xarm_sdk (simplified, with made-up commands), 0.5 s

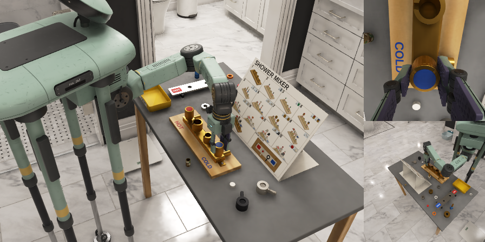R 394 -391 84, 0 0 -100, 96 -27 0, 36. Base. Camera -396 -980 1022, 55 54 -64, 70 -71 0
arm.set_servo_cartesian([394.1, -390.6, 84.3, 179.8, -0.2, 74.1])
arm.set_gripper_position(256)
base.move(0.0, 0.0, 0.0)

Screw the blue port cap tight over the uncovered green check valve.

arm.set_servo_cartesian([394.2, -390.6, 84.3, 179.8, -0.2, 74.1])
arm.set_gripper_position(365)
base.move(-0.1, 0.0, 0.0)
